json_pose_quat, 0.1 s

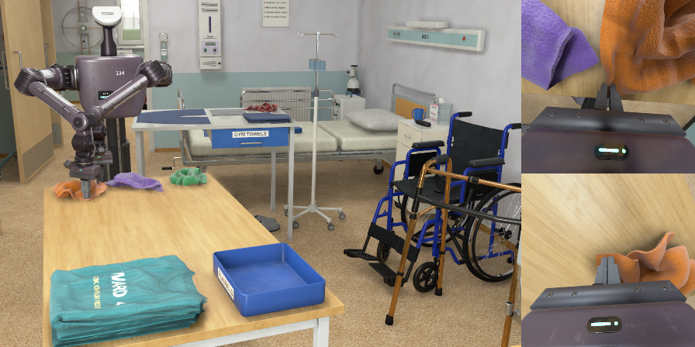R 537 -167 856, -1 -1 -100, -63 -78 2, 0. L 343 -101 856, 0 0 -100, 0 -100 0, 4. Base. Camera 2735 -262 1530, -90 33 -27, 34 94 0
{"right": {"position": [0.537, -0.167, 0.856], "rotation": [0.009, 0.942, -0.335, -0.004], "gripper": 0.000}, "left": {"position": [0.343, -0.101, 0.856], "rotation": [0.001, 1.000, -0.001, 0.001], "gripper": 0.004}, "base": [0.000, 0.000, 0.000]}

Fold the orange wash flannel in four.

{"right": {"position": [0.537, -0.168, 0.857], "rotation": [0.010, 0.942, -0.335, -0.004], "gripper": 0.005}, "left": {"position": [0.343, -0.101, 0.854], "rotation": [0.002, 1.000, -0.001, -0.001], "gripper": 0.000}}
